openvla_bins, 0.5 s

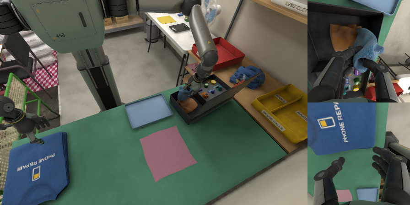R -551 152 683, 0 60 80, -36 -75 56, 70, tips 0 -45 145, 23 42 147, 0 43 147, -23 43 147. L 233 -72 917, -11 42 90, -49 -81 32, 1, tips 0 9 145, 23 1 145, 0 -10 149, -23 1 145. Base. Camera 820, 0 -59 -81

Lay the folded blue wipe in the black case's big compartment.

128 128 128 128 128 128 142 128 128 128 128 128 128 128 128 128 128 128 128 135 149 137 129 128 129 0 128 128 128 128 128 128 128 128 128 128 128 128 128 128 128
